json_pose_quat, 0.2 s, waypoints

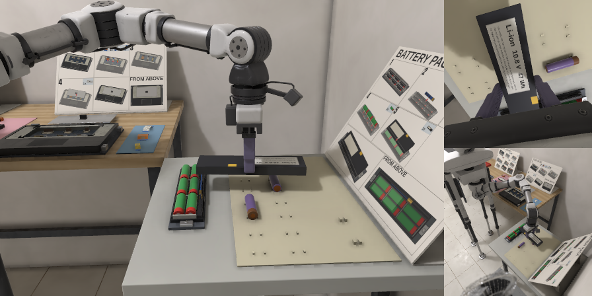R 761 115 62, 1 0 -100, -3 -100 0, 57. Camera 739 -548 340, -5 93 -35, 100 4 -2
{"arm": {"position": [0.761, 0.115, 0.062], "rotation": [0.000, -1.000, 0.014, -0.005], "gripper": 0.057}}

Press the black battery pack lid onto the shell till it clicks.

{"arm": {"position": [0.720, 0.105, 0.061], "rotation": [0.000, -0.976, -0.216, 0.001], "gripper": 0.044}}
